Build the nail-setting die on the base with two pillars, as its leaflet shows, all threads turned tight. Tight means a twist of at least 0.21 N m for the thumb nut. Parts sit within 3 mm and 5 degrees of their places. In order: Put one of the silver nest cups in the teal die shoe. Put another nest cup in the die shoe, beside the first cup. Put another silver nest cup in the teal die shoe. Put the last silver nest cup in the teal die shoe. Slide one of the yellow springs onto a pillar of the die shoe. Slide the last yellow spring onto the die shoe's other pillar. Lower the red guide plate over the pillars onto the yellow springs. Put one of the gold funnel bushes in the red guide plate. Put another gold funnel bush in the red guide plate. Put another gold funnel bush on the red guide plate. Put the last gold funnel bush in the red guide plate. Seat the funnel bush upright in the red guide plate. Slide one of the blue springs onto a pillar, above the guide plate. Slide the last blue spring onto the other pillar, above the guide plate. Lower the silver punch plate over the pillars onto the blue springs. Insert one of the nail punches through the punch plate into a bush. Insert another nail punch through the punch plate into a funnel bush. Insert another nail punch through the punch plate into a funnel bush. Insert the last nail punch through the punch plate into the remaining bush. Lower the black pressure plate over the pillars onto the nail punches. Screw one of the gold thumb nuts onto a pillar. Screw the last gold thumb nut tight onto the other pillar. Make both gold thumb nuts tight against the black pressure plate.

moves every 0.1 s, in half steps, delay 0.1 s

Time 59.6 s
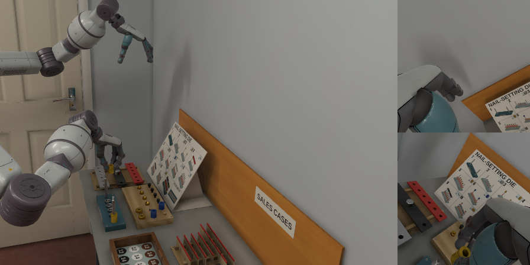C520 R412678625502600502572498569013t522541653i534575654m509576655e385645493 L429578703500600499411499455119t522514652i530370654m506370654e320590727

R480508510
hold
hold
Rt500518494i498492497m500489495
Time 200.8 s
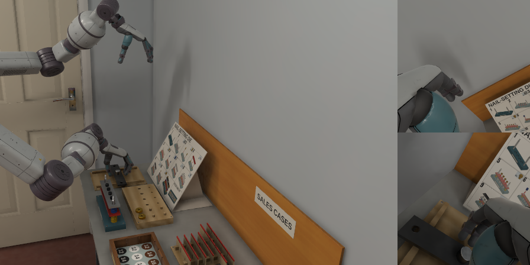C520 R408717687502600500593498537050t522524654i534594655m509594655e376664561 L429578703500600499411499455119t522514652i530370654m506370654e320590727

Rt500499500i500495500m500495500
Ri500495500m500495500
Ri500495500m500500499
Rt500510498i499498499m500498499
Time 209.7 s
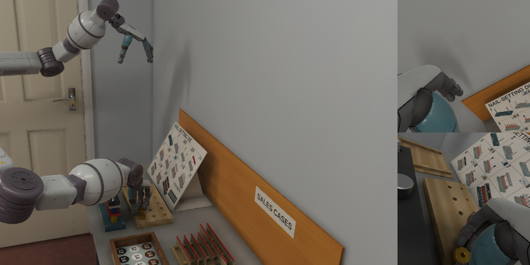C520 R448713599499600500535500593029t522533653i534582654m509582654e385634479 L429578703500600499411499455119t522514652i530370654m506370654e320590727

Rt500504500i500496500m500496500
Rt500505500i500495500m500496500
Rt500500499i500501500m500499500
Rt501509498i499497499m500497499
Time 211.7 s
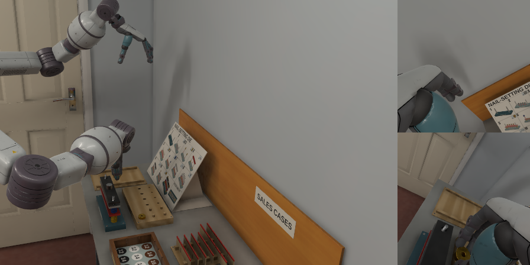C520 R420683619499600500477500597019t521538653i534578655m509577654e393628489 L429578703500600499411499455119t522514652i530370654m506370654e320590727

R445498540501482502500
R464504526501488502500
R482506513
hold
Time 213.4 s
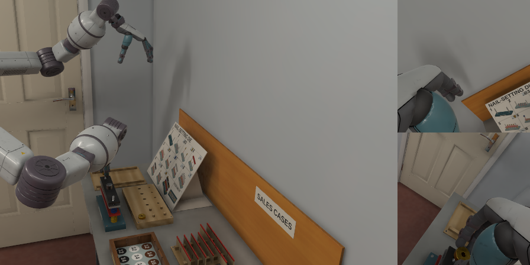C520 R408686628499600499463500593019t521538653i534578655m509577654e395632497 L429578703500600499411499455119t522514652i530370654m506370654e320590727

hold
R500502497
hold
hold
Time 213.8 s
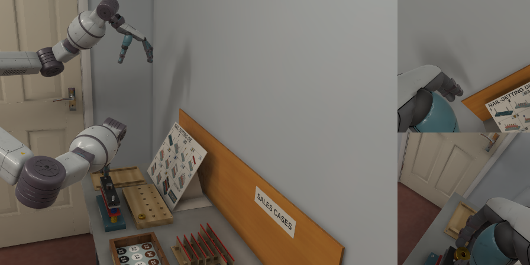C520 R407687628500600499463500593019t521538653i534578655m509577654e395632497 L429578703500600499411499455119t522514652i530370654m506370654e320590727

R503500500
R501500502
R500502500
R500506500
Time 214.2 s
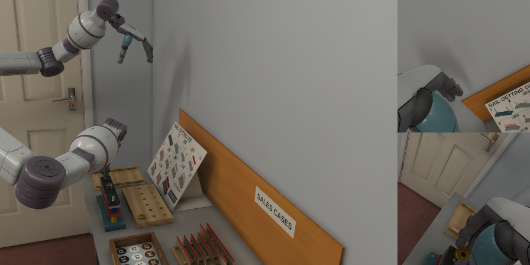C520 R407687628499600499463500593019t521538653i534578655m509577654e395632497 L429578703500600499411499455119t522514652i530370654m506370654e320590727

R500512500
R500514500
R500512500500504500500
R500506500500522500500
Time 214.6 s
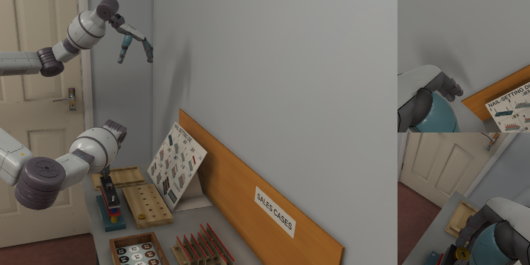C520 R407689628500600499463500593019t521538653i534578655m509577654e394633497 L429578703500600499411499455119t522514652i530370654m506370654e320590727

R500502500500544500500
R500502500500564500500e468530469
R500502500500578500500
R499504498502584499500
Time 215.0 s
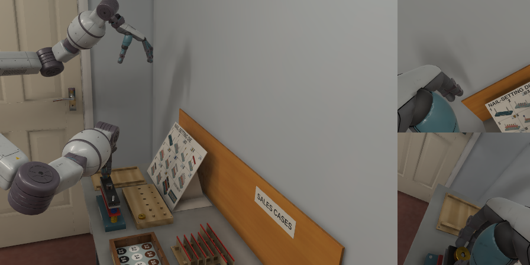C520 R407689628499600499495501600019t521537653i534577655m509577654e391635493 L429578703500600499411499455119t522514652i530370654m506370654e320590727

R499502498500588497500
R500502500500590497500
R498504501499600498500
R498502501499606498500
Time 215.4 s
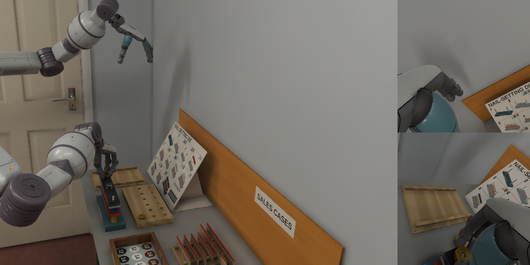C520 R407689628499600500552501585019t521537653i534577655m509577654e385644491 L429578703500600499411499455119t522514652i530370654m506370654e320590727

R500502500499596498500
R500502500499576498500
R500502500498546497500
hold
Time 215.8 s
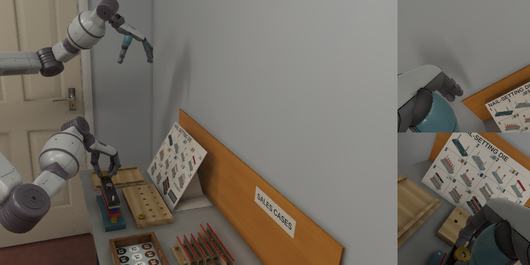C520 R407689628498600501591501540019t521537653i534577655m509577654e378658502 L429578703500600499411499455119t522514652i530370654m506370654e320590727

hold
hold
hold
R506504508t502513497i499493498m499494498
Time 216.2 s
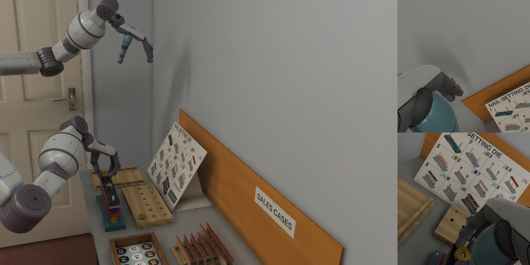C520 R407689628500600500593500537019t521537653i534577655m509577654e378660505 L429578703500600499411499455119t522514652i530370654m506370654e320589727

R514504519t500502500i500499500m500499500
R522504531t500501500i500501500m500501500
R531502537t501503499i500504500m501503500
R537502535t502507498
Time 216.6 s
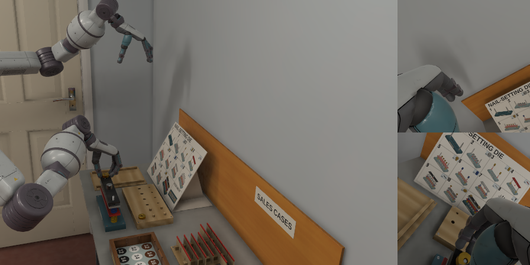C520 R409690631499600499593501537029t519527655i533576654m509577654e378660508 L428577703500600499411500455119t522514652i530370654m506370654e320590727

R544500523t500510498i500503500m500502500
R546500506t497509498i500505501m500504501
R543500488t496500499i500509501m500508501e513484488
R532500469t495497499i500508500m500508500
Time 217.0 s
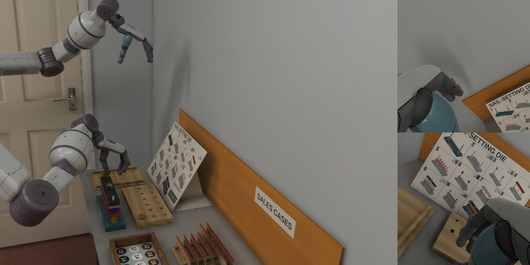C520 R416690636499600499593501537028t525533653i533582655m509581654e380660514 L429578704500600499411499455119t522514652i530370654m506370654e320589727

R512500459t495494500
R489500461t496493500
R473500470t496491501
R464502484t499489501
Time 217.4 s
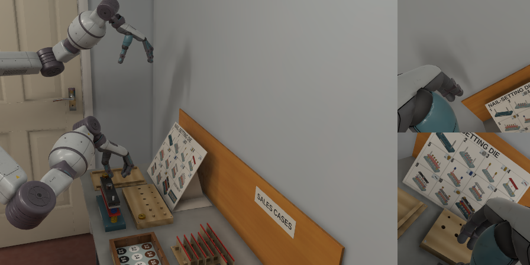C520 R418690629500600499593501537033t519535651i533588655m509588654e381658507 L429578703500600499411499455119t522514652i530370654m506370654e320590727

R460502496t501488501
R465502513t504490501
R473498527t506494501
R487500534t506498501
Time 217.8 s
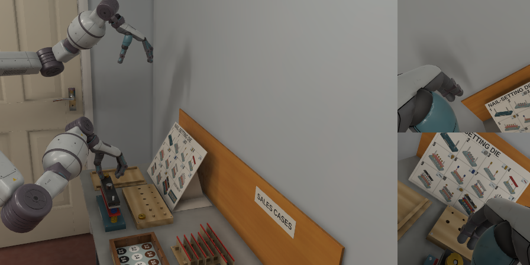C520 R412690628500600499593501537047t517521653i533588655m509588654e379659505 L429577703500600499411499455119t522514652i530370654m506370654e320590727

R501500536t506502501
R517500530t505506501e512496531
R528498522t503508500
R537500508t500509500
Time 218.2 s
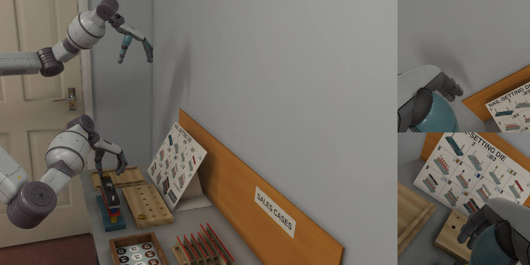C520 R412690635500600499593501537050t525518654i533588655m509588654e380660512 L429577703500600499411499455119t522514652i530370654m506370654e320590727

R540500494t497511499
R534500475t494510499
R522500462t491507499
R498502457t489502499
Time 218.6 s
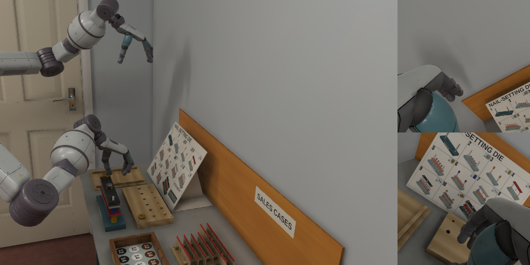C520 R419690634500600499593501536035t528532653i533588655m509588654e381659512 L429578704500600499411499455119t522514652i530370654m506370654e320590727

R480502462t491497500
R466502477t493493500
R461502491t497490501
R463502510t500489502e496506505
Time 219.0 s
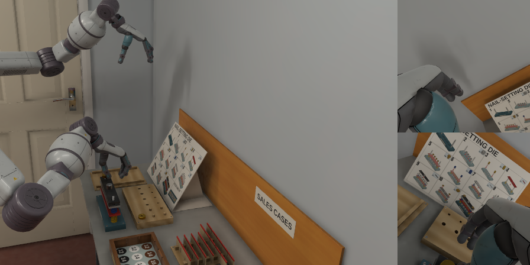C520 R416690627500600499593500537032t516535651i533588655m509588654e379658505 L429578703500600499411499455119t522514652i530370654m506370654e320590727

R469502522t504490502
R482500533t508494501
R496500535t510499501
R512498533t510504500
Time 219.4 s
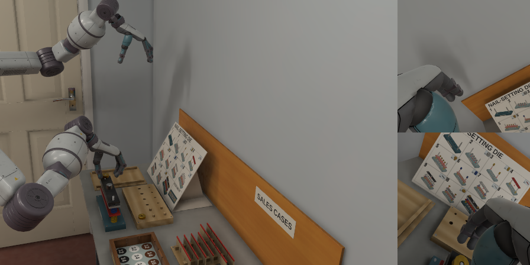C520 R411690631500600499593501537049t516519653i533588655m509588654e379660508 L429577703500600499411499455119t522514652i530370654m506370654e320590727

R527498527t508508500
R537500513t504511499
R540500498t500512499
R535500480t497511499
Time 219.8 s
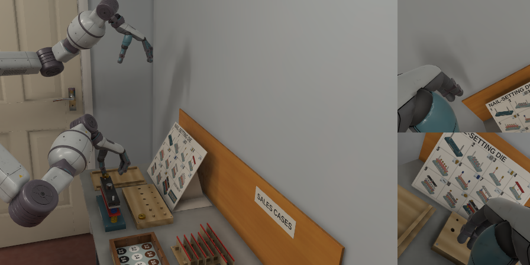C520 R415690636499600499593501537045t528522654i533588655m509588654e380660513 L429578704500600499411499455119t522514652i530370654m506370654e320590727

R524500465t493508499
R504500458t491504500e498486457
R485502462t491498500
R469502473t492494501
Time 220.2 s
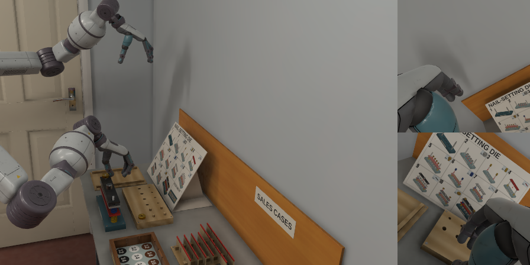C520 R419690630500600499593501537030t524537652i533588655m509588654e381658509 L429578703500600499411499455119t522514652i530370654m506370654e320590727

R463504487t495490501
R462502505t499487502
R467502519t502486502
R476502532t507489502
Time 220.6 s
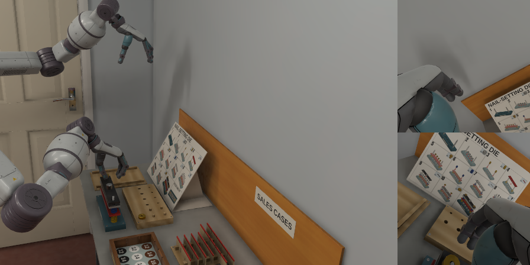C520 R413690627500600499593501537038t512530652i533588655m509588654e379658505 L429578703500600499411499455119t522514652i530370654m506370654e320590727

R490502537t510495501
R508500536t510501501
R523500528t508506500
R535500514t505508500
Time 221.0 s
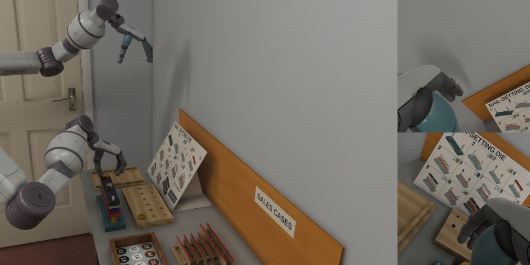C520 R411690634500600499593501537051t522517654i533588655m509588654e379661511 L428577703500600499411499455119t522514652i530370654m506370654e320590727

R538500502t501511499e513486501
R536500484t498512499
R528500467t494510499
R510500459
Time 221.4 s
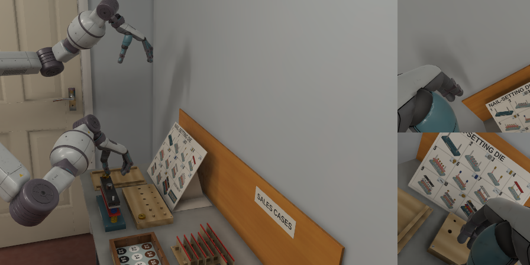C520 R418690634499600499593501537039t532529653i533588655m509588654e381659513 L429578704500600499411499455119t522514652i530370654m506370654e320589727

R492500459t490500500
R486502473t491495500
Rt492491501
Rt495489501
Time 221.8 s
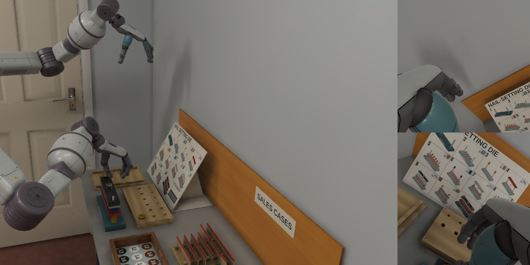C520 R418690628500600499593501537031t520536652i533588655m509588654e380658506 L429578703500600499411499455119t522514652i530370654m506370654e320590727

Rt498489502
Rt501491501
R504498495t503493501
R511492485t505495501
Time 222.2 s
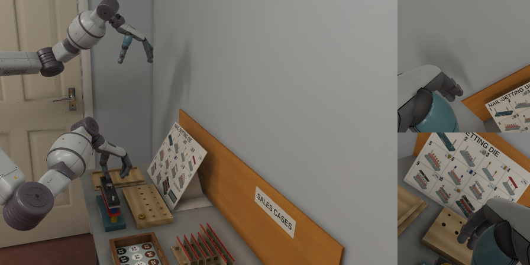C520 R418690628500600499593501537040t516527653i533588655m509588654e380658505 L429578703500600499411499455119t522514652i530370654m506370654e320590727

R513482483t505501500
R509472489t503509499i500498500m500498500
R507470493t502516498i500495499m500496499
R510474490500496500500t501502500i500499500m500499500
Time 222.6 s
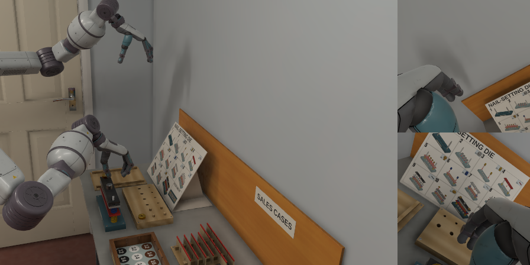C520 R420686625500600500593500537037t521529653i533587655m509587654e381656503 L429577703500600499411499455119t522514652i530370654m506370654e320589727

R523482474500490500500t500502500i500498500m500498500
R543492450500480500500t500495501i500501501m500501501e507456434
R559504431500470503500
R567512425501462502500i500501500
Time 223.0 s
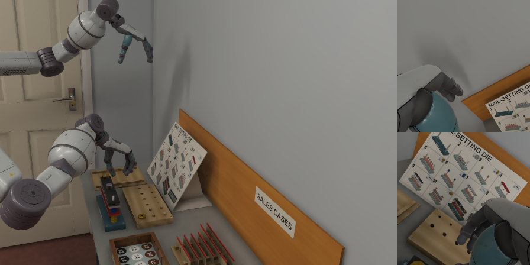C520 R425683619500600499589501546033t522532653i533586655m509585654e382651497 L429578704500600499411499455119t522514652i530370654m506370654e320590727

R563520427501460502500m500501500
R558524434500460500500
R556528438501460502500
R554532439503460500500
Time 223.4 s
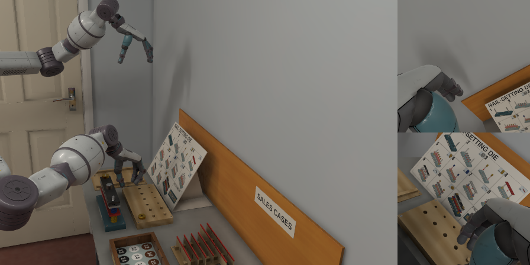C520 R437687605499600498573502568036t522530653i533586655m509586654e381640480 L429578703500600499411499455119t522514652i530370654m506370654e320590727

R555538436503460500500
R553548437500460500500
R549556445500464500500
R537562459501470502500
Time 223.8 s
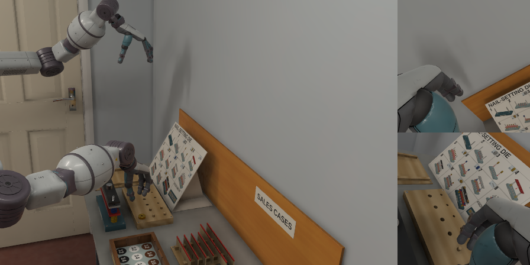C520 R448695592499600499551501586036t522530653i533586655m509587654e380633472 L429577703500600499411500455119t522514652i530370654m506370654e320590727

R523554474501480502500
R511540487500488500500
R503524498
hold
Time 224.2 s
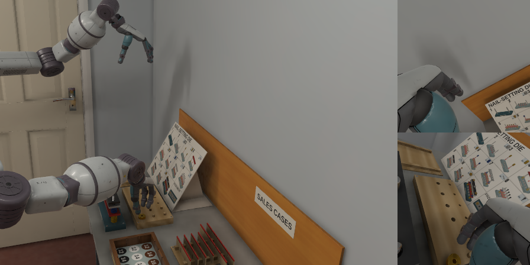C520 R452705587499600500540501592036t522530653i533586655m509587654e380633472 L429578703500600499411499455119t522514652i530370654m506370654e320590727

hold
hold
hold
R499510498
R499522498500498500500
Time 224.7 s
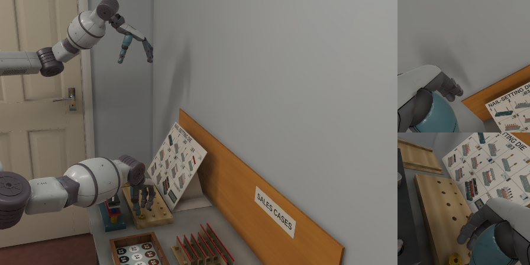C520 R452706588499600499540501592036t522530653i533586655m509587654e379634472 L429578703500600499411499455119t522514652i530370654m506370654e320589727

R499532498
R500532500t500502500i500498500m500498500
R501526502t500505500i500495500m500495500
R501518502
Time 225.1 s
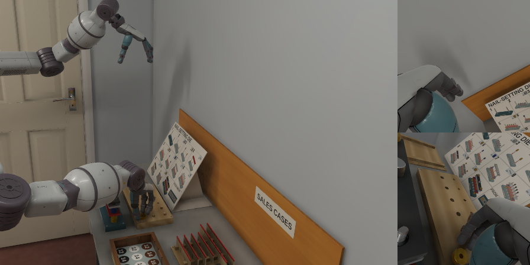C520 R452712587499600499539501592034t522531653i533585655m509586654e379636473 L429578703500600499411499455119t522514652i530370654m506370654e320590727

Rt500505500i500495500m500495500
Rt500504500i500495500m500495500
Rt500504500i500495500m500495500
Rt500499500i500499500m500498500
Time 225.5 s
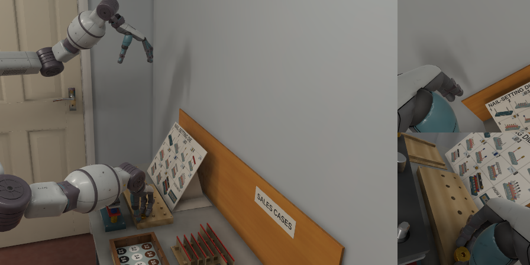C520 R452713587499600499539501592023t522536653i534579655m509579655e379637474 L429577703500600499411499455119t522514652i530370654m506370654e320589727

Rt500508498i499496499m500497499
Rt501518495i499493497m499494497
Rt502525492i499489496m499490495
Rt502523493
Ri498489497m500490496
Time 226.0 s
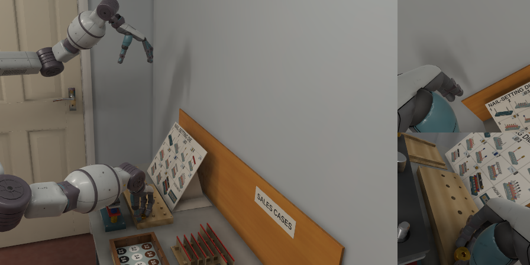C520 R452713587499600499539501592020t521538653i534578654m509578654e379637474 L429578703500600499411499455119t522514652i530370654m506370654e320590727

R500494500
R500482500502498499500e504486492
R497458500502490499500
R492436499500478500500
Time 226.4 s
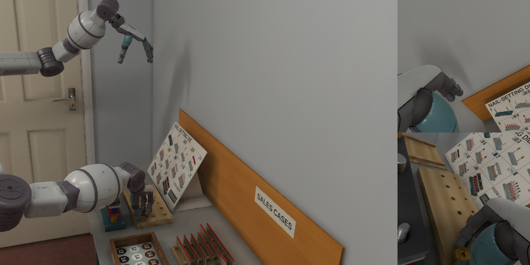C520 R452712587499600500539501592020t521538653i534578654m509578654e379636473 L429578703500600499411499455119t522514652i530370654m506370654e320590727

R486424498500470500500
R480428497500464500500
R472436495498462501500
R468444493500460503500
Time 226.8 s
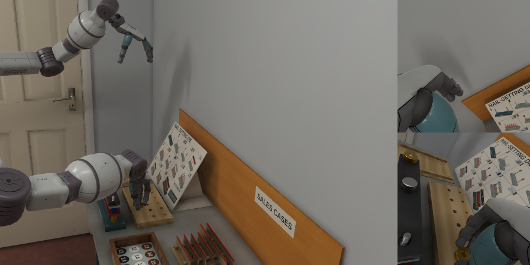C520 R450699587500600500521500598020t521538653i534578654m509578654e381630471 L429577703500600499411499455119t522514652i530370654m506370654e320590727

R463450492500460503500
R457456492500460503500
R450460492500462503500
R444464491501462502500
